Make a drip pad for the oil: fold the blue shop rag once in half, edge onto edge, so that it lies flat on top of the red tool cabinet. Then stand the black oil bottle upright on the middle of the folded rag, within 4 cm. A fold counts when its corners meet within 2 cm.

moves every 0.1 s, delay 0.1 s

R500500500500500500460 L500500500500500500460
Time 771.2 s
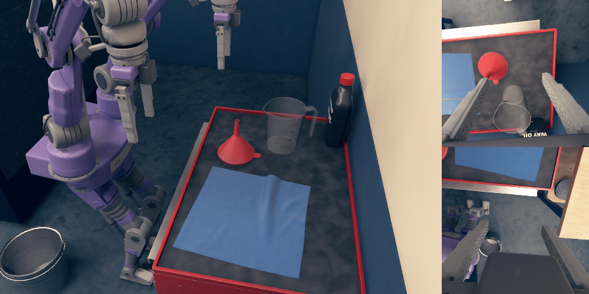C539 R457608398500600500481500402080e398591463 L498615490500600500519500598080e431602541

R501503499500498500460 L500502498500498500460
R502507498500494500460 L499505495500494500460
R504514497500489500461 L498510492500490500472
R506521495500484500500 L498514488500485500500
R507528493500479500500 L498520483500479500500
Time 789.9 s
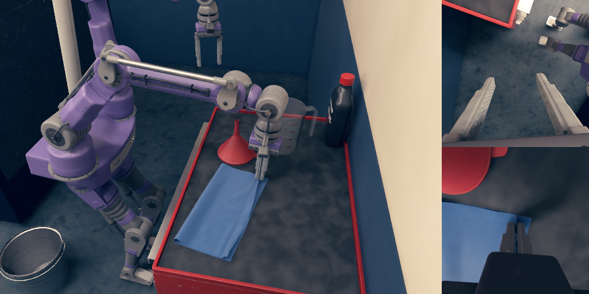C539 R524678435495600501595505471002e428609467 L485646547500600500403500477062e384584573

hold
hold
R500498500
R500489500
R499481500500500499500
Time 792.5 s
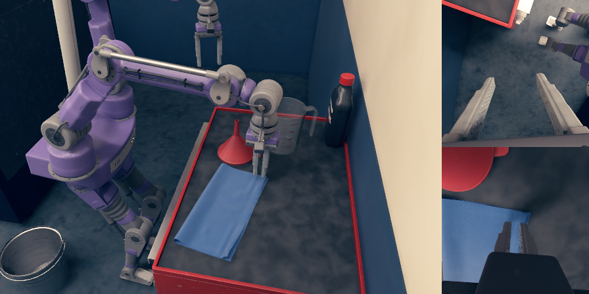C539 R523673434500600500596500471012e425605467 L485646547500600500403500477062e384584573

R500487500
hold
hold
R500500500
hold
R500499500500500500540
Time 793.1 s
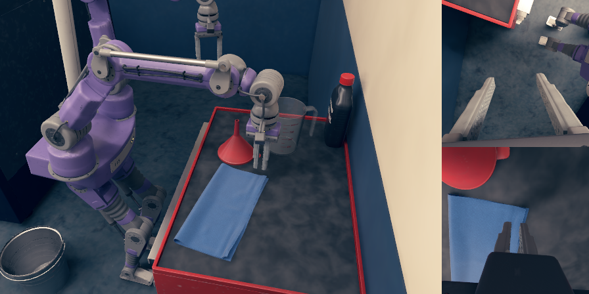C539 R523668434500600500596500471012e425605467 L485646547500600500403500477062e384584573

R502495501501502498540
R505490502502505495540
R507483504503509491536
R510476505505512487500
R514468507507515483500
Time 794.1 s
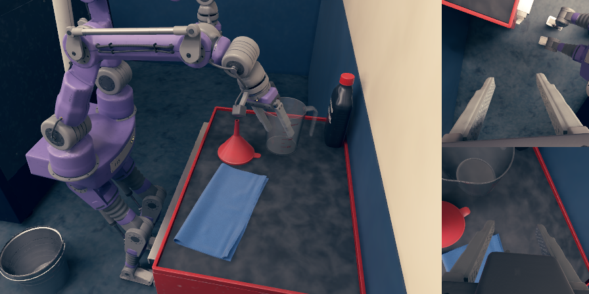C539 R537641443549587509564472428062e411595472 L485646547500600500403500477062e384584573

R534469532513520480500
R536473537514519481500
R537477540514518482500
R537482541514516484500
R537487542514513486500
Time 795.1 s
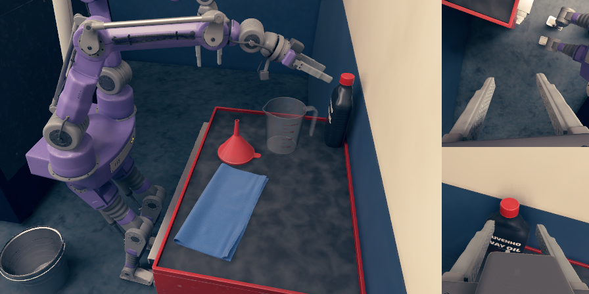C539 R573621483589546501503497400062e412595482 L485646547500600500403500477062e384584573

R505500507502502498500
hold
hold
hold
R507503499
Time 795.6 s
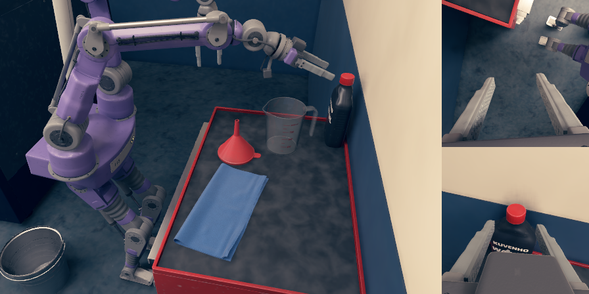C539 R574621486590543500500500400062e414596483 L485646547500600500403500477062e384584573

R514507499
R520510499
R524512499
R523512499
R521511500
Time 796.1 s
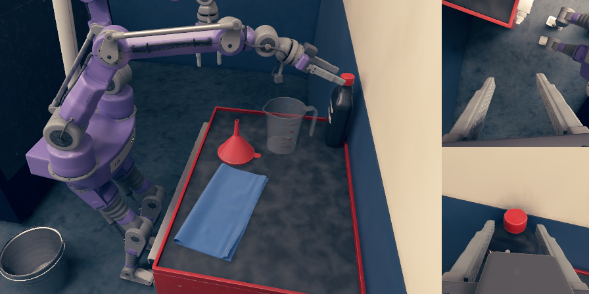C539 R584626485590544500500500400062e423602483 L485646547500600500403500477062e384584573

R517508500
R513506500
R507504500
hold
hold
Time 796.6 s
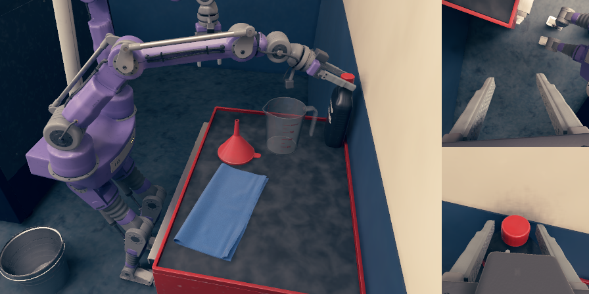C539 R591630485590544500500500400062e432609484 L485646547500600500403500477062e384584573

hold
R500500500500500500471
hold
hold
hold
hold
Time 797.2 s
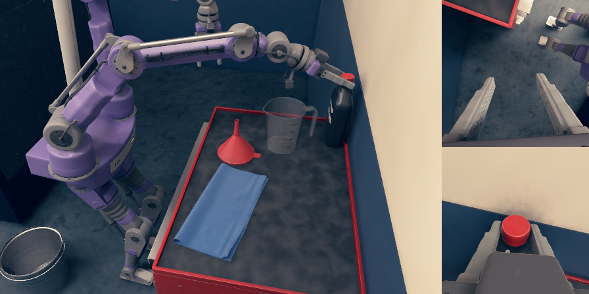C539 R591629485590544500500500400038e431609484 L485646547500600500403500477062e384584573

hold
R500499500500500500492
R500492500
R500485500
R499481500
R498481500
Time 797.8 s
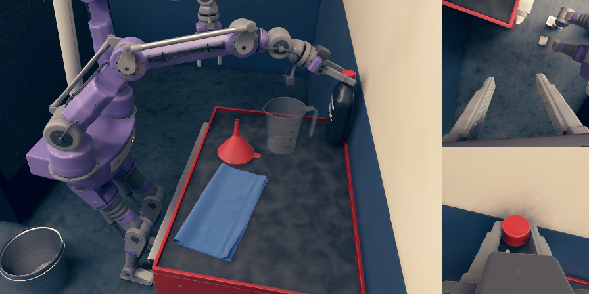C539 R591626485590544500500500400038e432610484 L485646547500600500403500477062e384584573

R498488500
hold
R499498500
hold
hold
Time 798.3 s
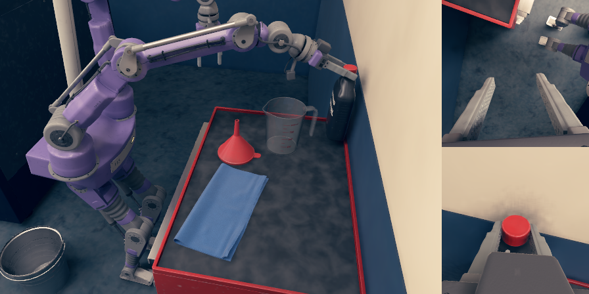C539 R591623485590544500500500400038e433611484 L485646547500600500403500477062e384584573

hold
hold
R498497501
hold
hold
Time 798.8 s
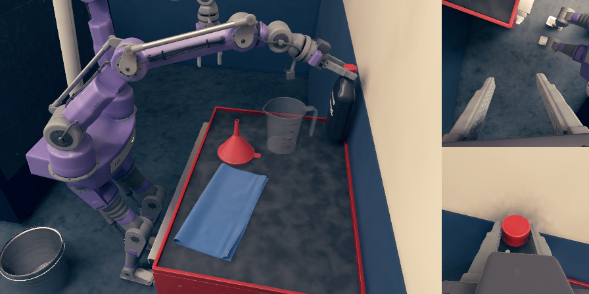C539 R591622485590544500500500400038e433611484 L485646547500600500403500477062e384584573

R499498500
hold
R498498496
R497497489
R496497479500502499500
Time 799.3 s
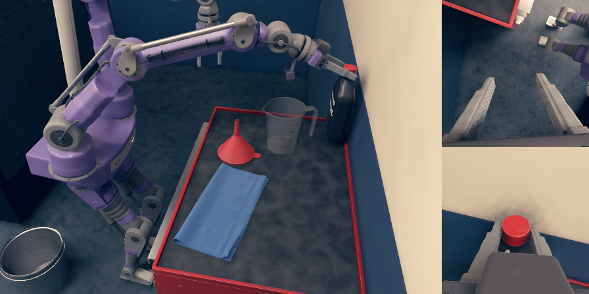C539 R591622484590544500500500400038e433610484 L485646547500600500403500477062e384584573

R495497470500503499500
R492496461499503500500
R487495453500504500500
R483495449500504500500
R478496449500504500500
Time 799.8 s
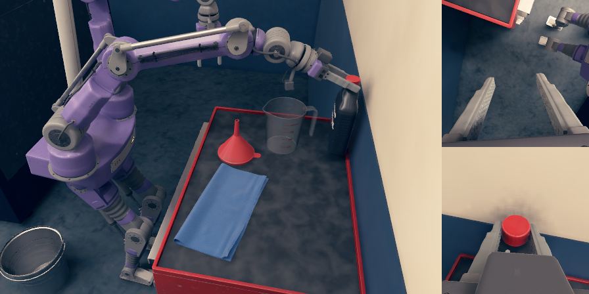C539 R587621464590544495494500400038e430608478 L485646547500600500403500477062e384584573

R473496451500505500500
R469496454500504499500
R464496458499503499500
R460497461499503500500
R456497466500503500500
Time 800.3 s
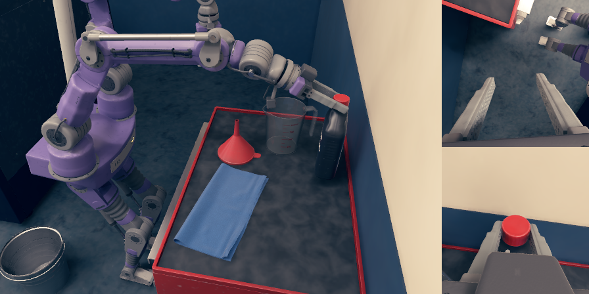C539 R571620438589543489488500401038e417598473 L485646547500600500403500477062e384584573

R453497470
R451497475500501500500
R449497478500501500500
R448498481500501500500
R448498483500501500500
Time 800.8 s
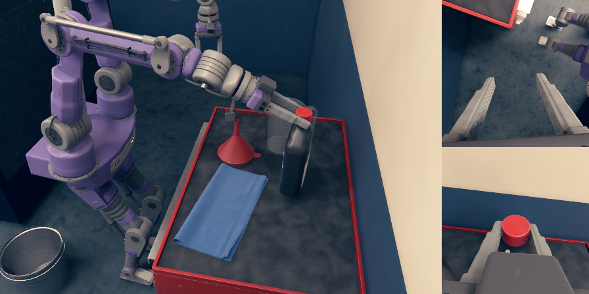C539 R544620422589543486485500401038e397589475 L485646547500600500403500477062e384584573

R447498484500501500500
R447498484
R448498484
R449498484500501500500
R456502486
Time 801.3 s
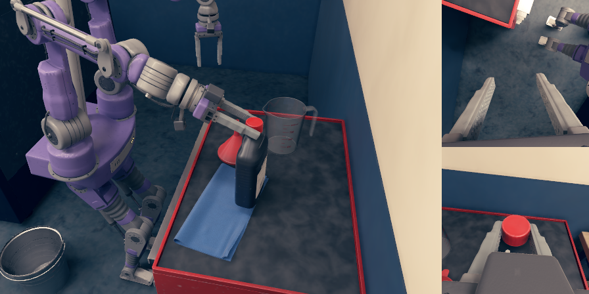C539 R515620412589544486484500401038e379585484 L485646547500600500403500477062e384584573

R467508490
R480513494
R492515498
R498513500
R500509500
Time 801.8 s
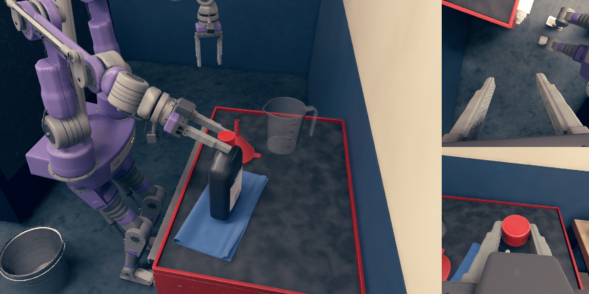C539 R503627408589544485483500401038e374584490 L485646547500600500403500477062e384584573

R500505500
hold
R499498501
hold
hold
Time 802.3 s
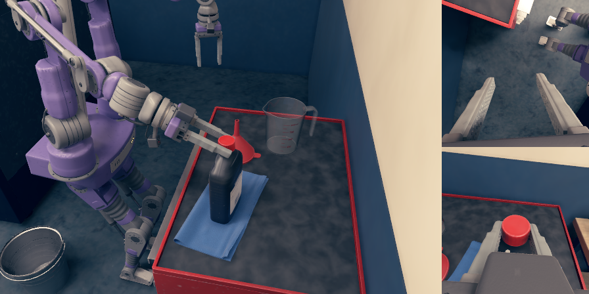C539 R503629408589544485483500401038e374584490 L485646547500600500403500477062e384584573

R500500500500500500524
hold
hold
hold
R500500500
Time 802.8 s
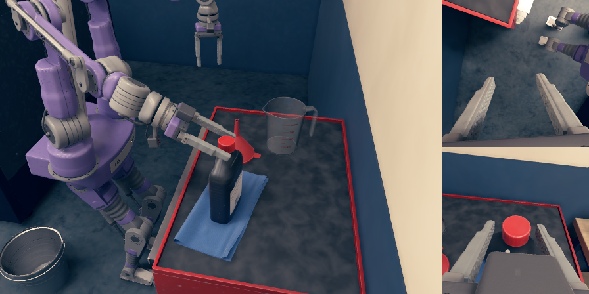C539 R503629408589544485483500401062e374584490 L485646547500600500403500477062e384584573

hold
R496498501
R489494502
R480488504
R471483506
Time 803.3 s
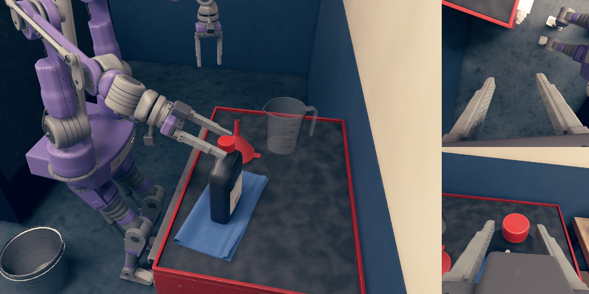C539 R499627409589544485483500401062e373584491 L485646547500600500403500477062e384584573

R466480506
R466479507
R472482506
R480487504
R489492502
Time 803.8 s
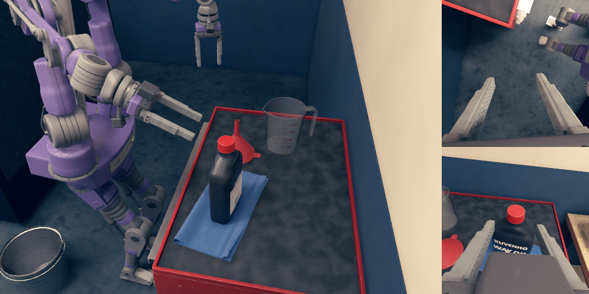C539 R483617412589544485483500401062e365587504 L485646547500600500403500477062e384584573

hold
hold
R500500500
hold
hold
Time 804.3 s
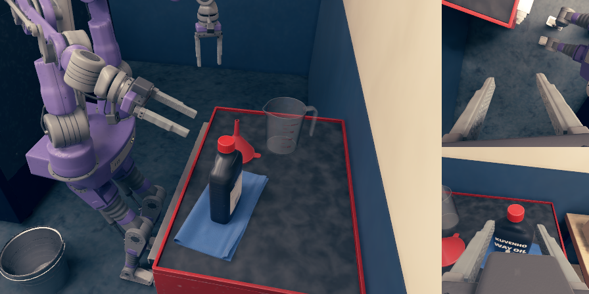C539 R481615412589544485483500401062e365587506 L485646547500600500403500477062e384584573

hold
hold
hold
hold
hold
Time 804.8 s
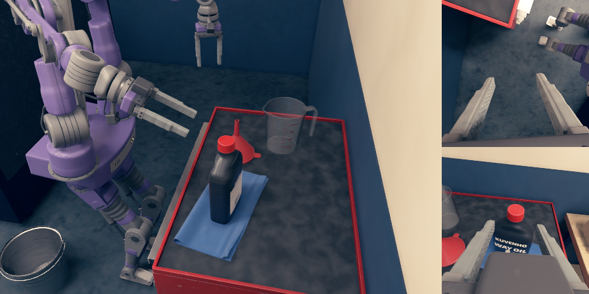C539 R481615412589544485483500401062e365587506 L485646547500600500403500477062e384584573

done
